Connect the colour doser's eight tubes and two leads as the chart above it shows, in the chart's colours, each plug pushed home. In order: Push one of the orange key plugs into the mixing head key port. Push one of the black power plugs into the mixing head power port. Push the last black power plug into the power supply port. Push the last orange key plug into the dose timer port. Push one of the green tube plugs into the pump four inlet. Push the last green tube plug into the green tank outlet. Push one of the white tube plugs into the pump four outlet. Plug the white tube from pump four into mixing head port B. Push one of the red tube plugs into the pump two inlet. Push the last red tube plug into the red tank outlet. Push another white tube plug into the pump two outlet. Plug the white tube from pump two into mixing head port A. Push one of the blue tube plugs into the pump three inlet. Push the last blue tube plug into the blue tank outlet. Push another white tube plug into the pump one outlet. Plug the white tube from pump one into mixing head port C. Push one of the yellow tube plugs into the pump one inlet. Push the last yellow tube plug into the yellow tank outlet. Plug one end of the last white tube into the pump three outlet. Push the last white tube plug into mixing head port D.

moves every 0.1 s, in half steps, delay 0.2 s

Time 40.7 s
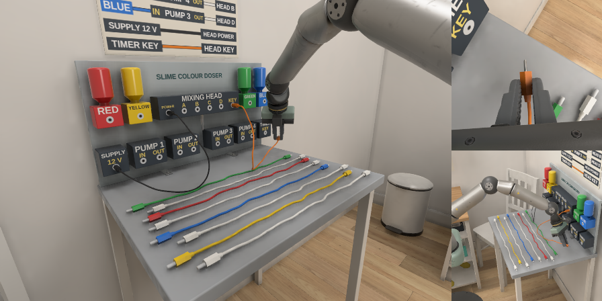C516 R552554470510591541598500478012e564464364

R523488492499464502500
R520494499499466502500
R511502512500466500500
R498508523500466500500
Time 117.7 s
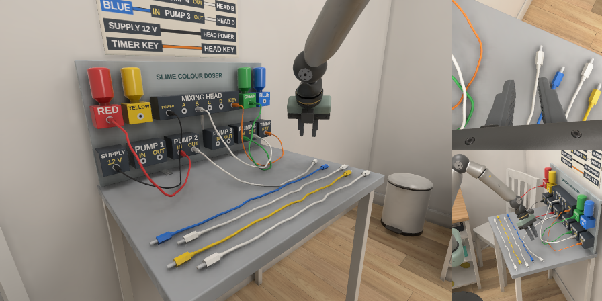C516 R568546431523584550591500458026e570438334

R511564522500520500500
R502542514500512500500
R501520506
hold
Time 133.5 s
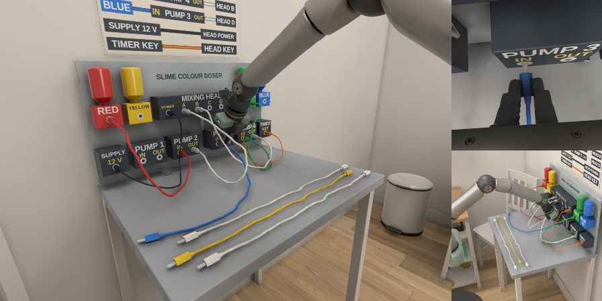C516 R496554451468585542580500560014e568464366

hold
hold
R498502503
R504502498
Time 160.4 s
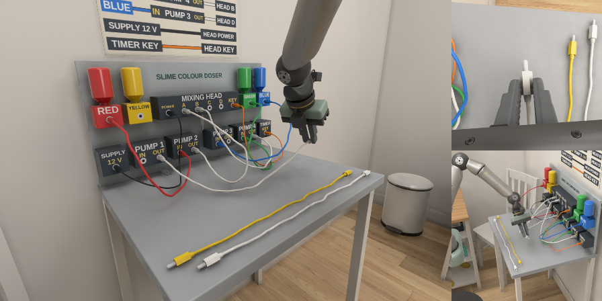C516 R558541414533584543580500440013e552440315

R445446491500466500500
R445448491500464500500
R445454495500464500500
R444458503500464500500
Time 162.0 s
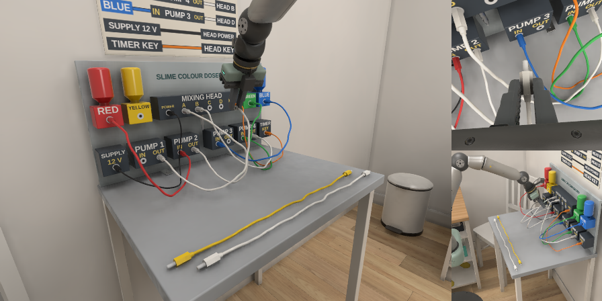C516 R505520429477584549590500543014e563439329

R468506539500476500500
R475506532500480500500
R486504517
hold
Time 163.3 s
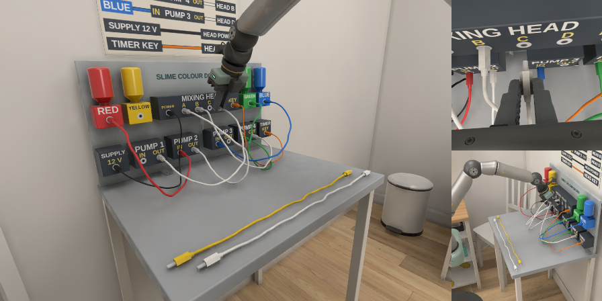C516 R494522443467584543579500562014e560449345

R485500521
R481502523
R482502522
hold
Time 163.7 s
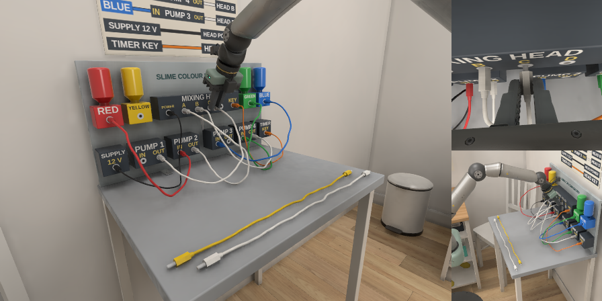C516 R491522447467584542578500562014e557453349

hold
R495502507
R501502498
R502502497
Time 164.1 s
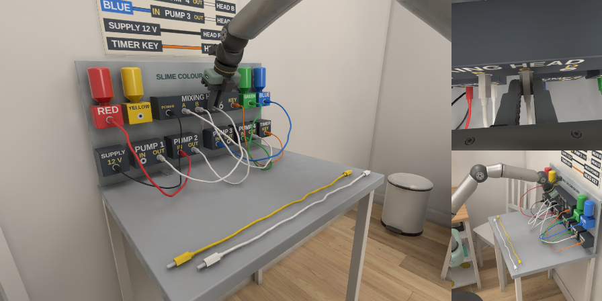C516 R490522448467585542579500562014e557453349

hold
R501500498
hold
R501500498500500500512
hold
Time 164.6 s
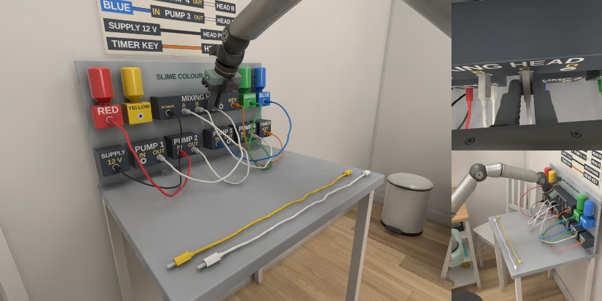C516 R490522448466584543579500562014e558452348

hold
hold
R501498498500498500500
R510480490500492500500
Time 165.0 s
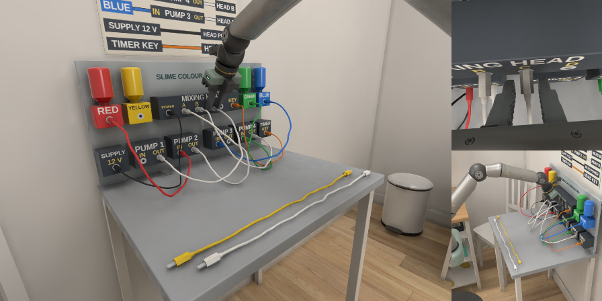C516 R490522447466584543579500562026e558452348

R516464477499484502500
R514472449499474502500
R509494421498466499500
R502510403500464500500
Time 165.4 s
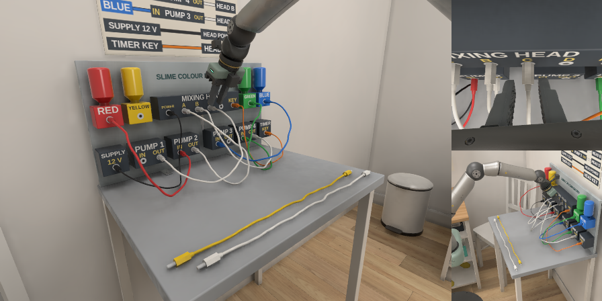C516 R493517441461584538570500571026e564447345

R499524397500464500500
R497532393498462499500
R495534392498462499500
R495534392500464500500
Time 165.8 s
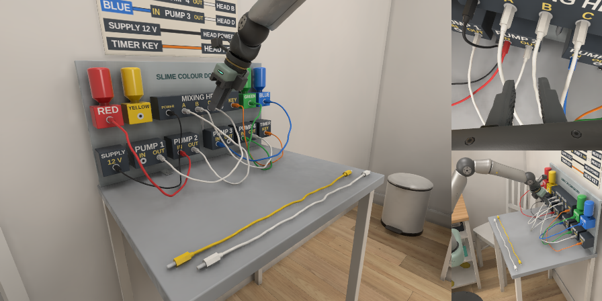C516 R493521419452584526548500588026e574439338

R495534392500464500500
R497532393498462499500
R497532393498462499500
R497532393497462500500
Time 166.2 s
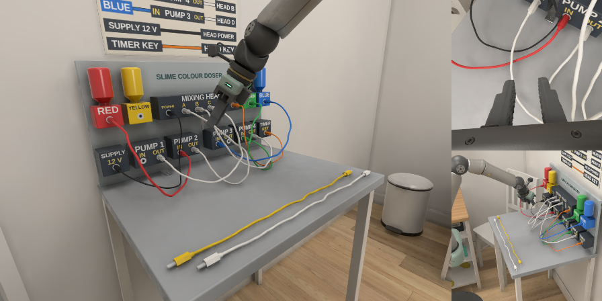C516 R491529395447584512521499598026e580435333

R497534393497462500500
R497532393500464500500
R495532392500464500500
R495532392498462499500
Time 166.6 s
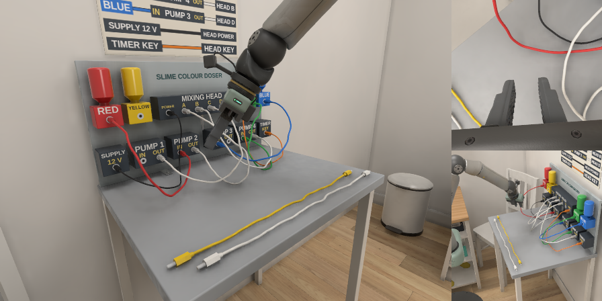C516 R491536371445584496493500600026e583434331

R496534394498462499500
R496536397500462500500
R495542406500464500500
R489554424498466499500
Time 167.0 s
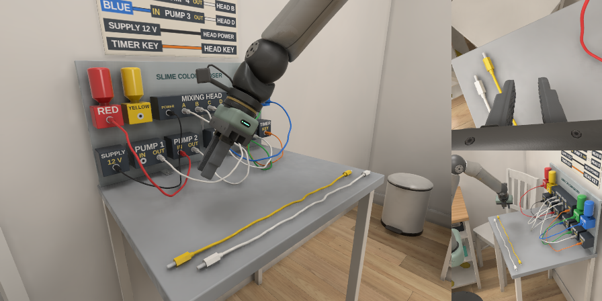C516 R489544347449584481464500593026e582434333

R487562442498466499500
R488562465500472500500
R490552483500480500500
R493530495
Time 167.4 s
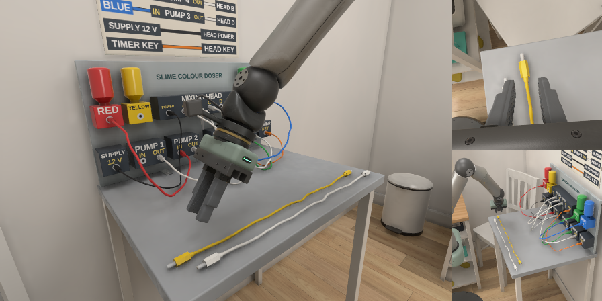C516 R487557334456584469442500582026e575442343

hold
R500500500
R500500500500500500500
R498502499
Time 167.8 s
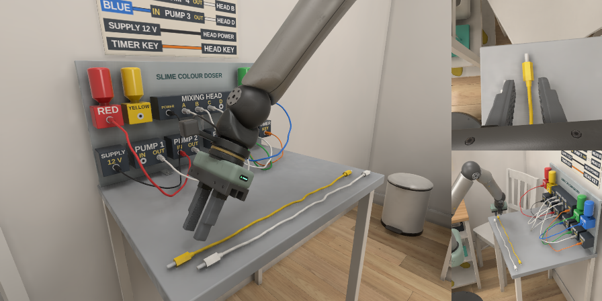C516 R486560333457584467439500579026e572445347

R492512497
R487524494
R482530490
R482530490
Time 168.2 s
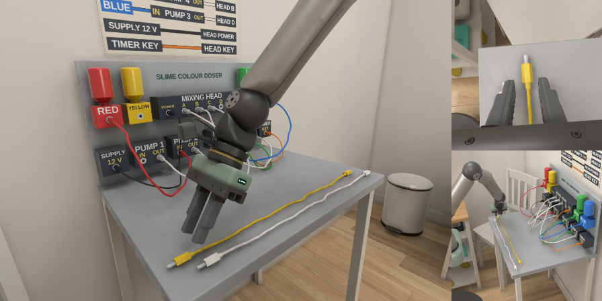C516 R484563332457584467439500579026e570447348

R485528490
R489522492
R495512494
R498504499
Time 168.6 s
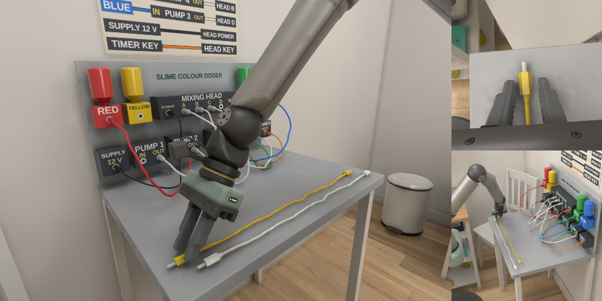C516 R481569330457584467439500579026e565451351

hold
R500500500500500500475
hold
R500500500
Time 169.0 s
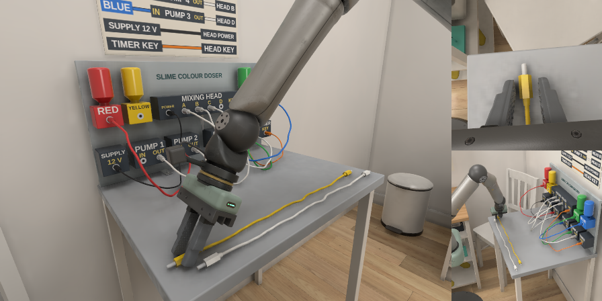C516 R481570330457584467439500579014e564451351

hold
R500498500500502500500
R502482501500508500500
R502464504500516500500
R505448511500526500500
R503444519500532500500
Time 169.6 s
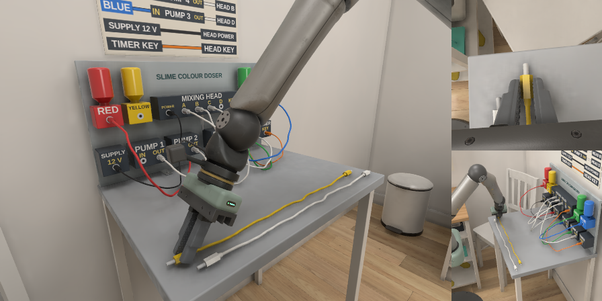C516 R481567330456584469443500582014e567448348

R501450540500536500500
R496462561500538500500e517472461
R494468571500538500500e508480467
R493472573500536500500e502484470
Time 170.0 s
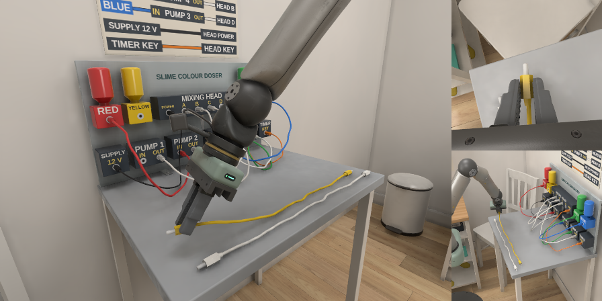C516 R481556337449584481465500594014e572440338

R492474575502536501500
R487478574502538501500
R480484571500538500500
R475490568500538500500
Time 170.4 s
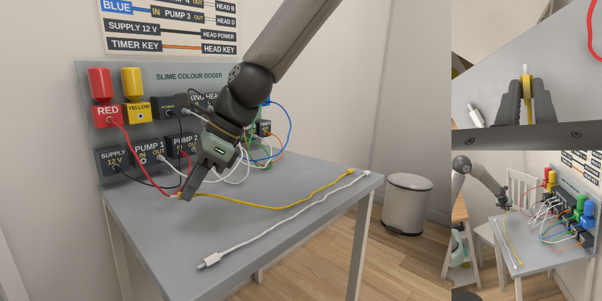C516 R480550353446584496493500600014e572437332

R467498565501538498500
R460504565501538498500
R454510563500538497500
R454512563500538497500
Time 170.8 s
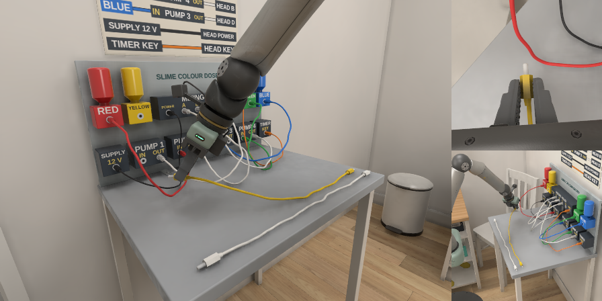C516 R472548370448584513526501597014e561439328

R452514562500538497500
R452514562501538498500
R452512559503538500500
R453512557503536502500
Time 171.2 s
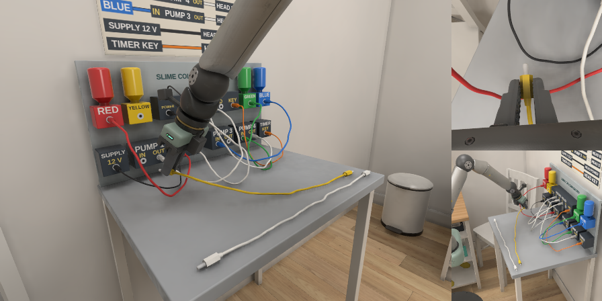C516 R463551383454585525549501587014e544447322

R457512555503534502500
R461510553503530502500
R466508542502526501500
R474508533502520501500
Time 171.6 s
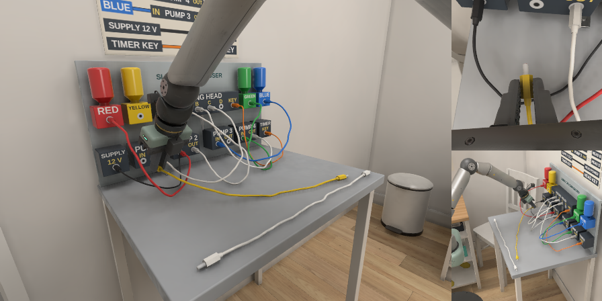C516 R452553397463584539573500569014e529459317

R485504519502510501500
R497500505500504500500
R500500500
hold
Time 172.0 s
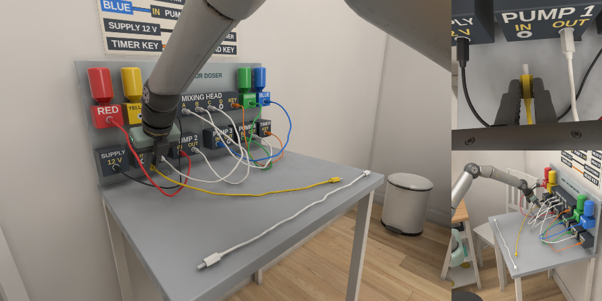C516 R448554401467584543579500561014e523465316

R499502504
R490500518498498499500
R479500530497498498500
R477502533497498498500
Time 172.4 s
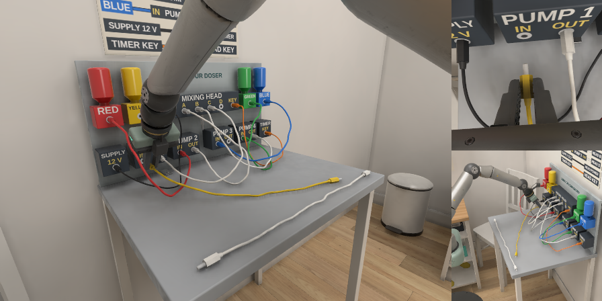C516 R448554402467584543579500561014e523467318

R478502528
R481500523
R483500520
R483502525
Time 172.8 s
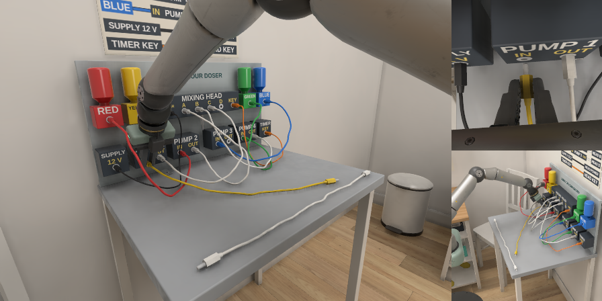C516 R443554409468586541578500562014e521473324

R484502523
R486502520
R492502511
R497502505e497500491
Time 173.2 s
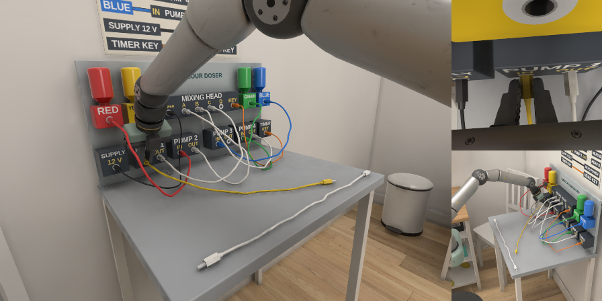C516 R441554411469586540578500562014e520477327

R502502497
hold
R504502498
hold
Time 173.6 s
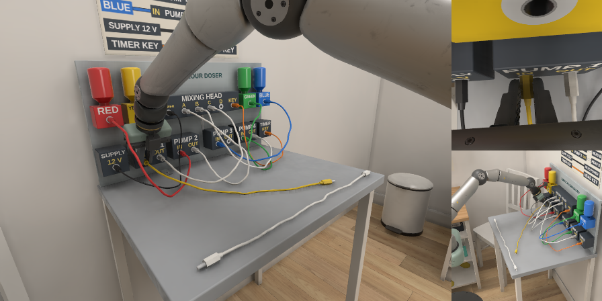C516 R441554411467585541578500562014e520476325

hold
hold
R504500498498500499512
hold
hold
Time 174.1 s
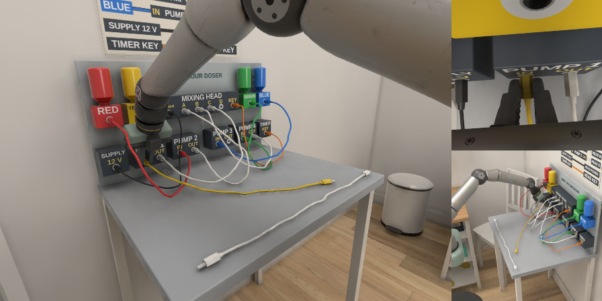C516 R441554411467585541578500562014e520475325

hold
hold
R506486492500508500500
R513466482500516500500
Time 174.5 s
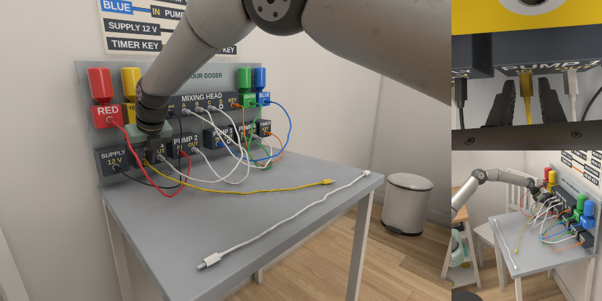C516 R442554411467585541578500562026e520475325

R525450464500524500500
R539444451501532498500
R548444438501536498500
R554450433500538500500
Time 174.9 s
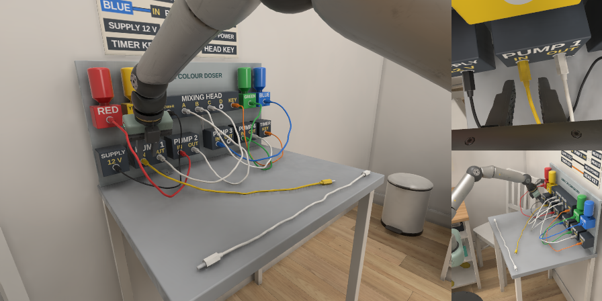C516 R448543402477585547590500545026e520468313

R558456438500538500500
R562462443501538498500
R570474456501540498500e510490426
R577484471501540498500e508496440
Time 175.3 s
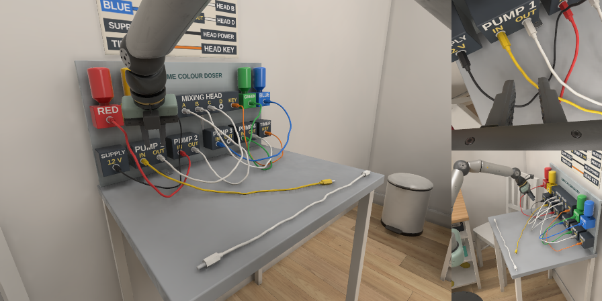C516 R460535390489585551598500521026e524461294

R585496486501538498500e508496457
R593506496500538500500e507498469
R596514506500538500500
R597516512500538497500
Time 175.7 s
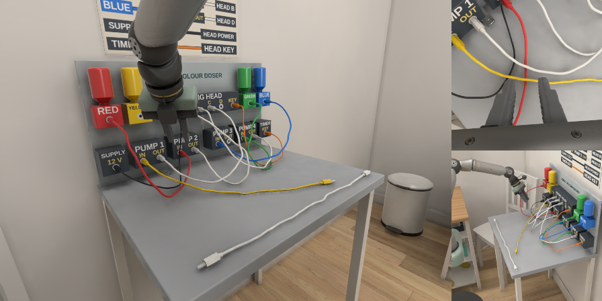C516 R478533386504585553600501491026e526460283

R600516514500540497500
R598518513501538498500
R598518513501538498500
R598516513500538500500
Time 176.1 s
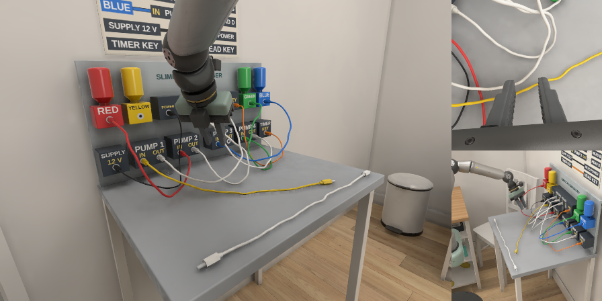C516 R500537388520585550593500463026e526460281

R598516513500538500500
R600516511500538497500
R597518512500538497500e483516517
R598516513500538500500e484516523
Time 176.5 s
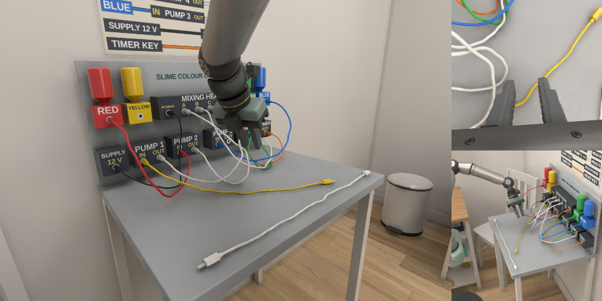C516 R522540391534584542578500437026e524462284

R598516513500538500500
R598518513501538498500
R591522513501536498500
R584526512500536500500
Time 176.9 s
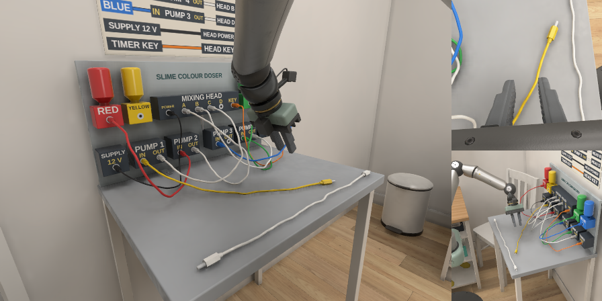C516 R544544394545584530556500417026e521465290

R569540514500536500500
R554554513498534499500
R534556511498528499500
R519550508501522498500
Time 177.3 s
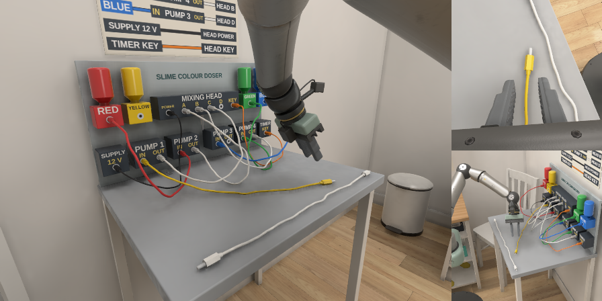C516 R560553396551584517532500405026e517471303

R507532505503514500500
R502512501
hold
R500500500
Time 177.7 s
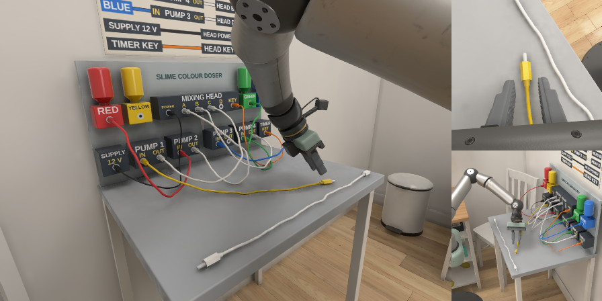C516 R563560398554584512521500402026e515477309

hold
R504510501
R510522502
R515530506
R517532504
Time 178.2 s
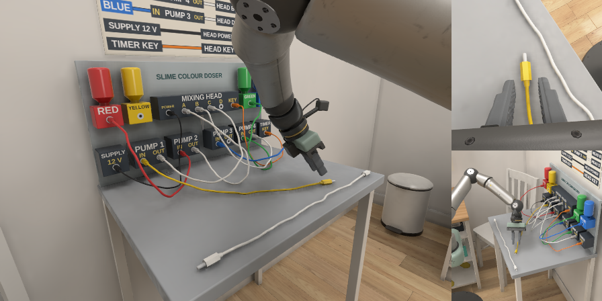C516 R563562398553584512521500402026e514478310

R515528503
R515524503
R510514502
hold
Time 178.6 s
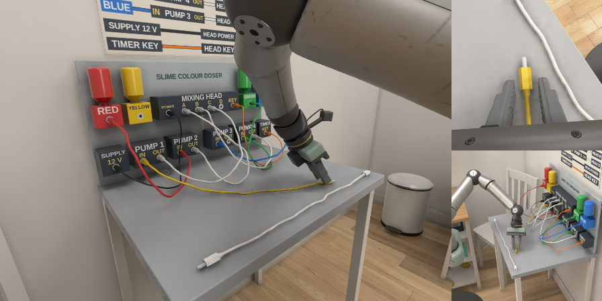C516 R567569399553584512521500402026e514480314

hold
R500500500500500500475
hold
hold
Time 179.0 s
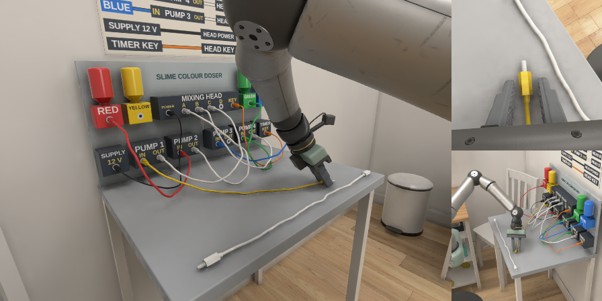C516 R568570399553584512521500402026e514480314

hold
hold
R497484500500492500500
R494462498500484500500
R483444493500476500500
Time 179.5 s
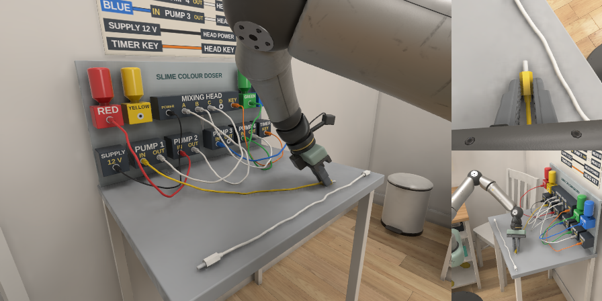C516 R568569399553584512522500402013e514479313

R468434490500468500500
R447440482498464499500e519458431
R428452477498464499500e515468425
R418456474500464500500e518470425
